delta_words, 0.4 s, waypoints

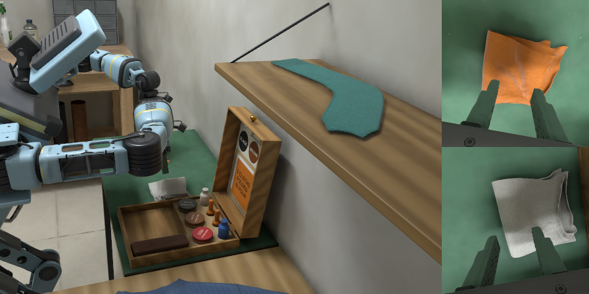R -152 721 1284, 16 99 -5, 35 -11 -93, 41. L -233 711 1517, 3 99 -11, 35 -11 -93, 40. Base. Camera 799, 3 44 90, 100 -6 0

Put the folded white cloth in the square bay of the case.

R away 9 tipnear 1 tipleft 2 L left 17 down 3 away 28 tipright 1 B500500500
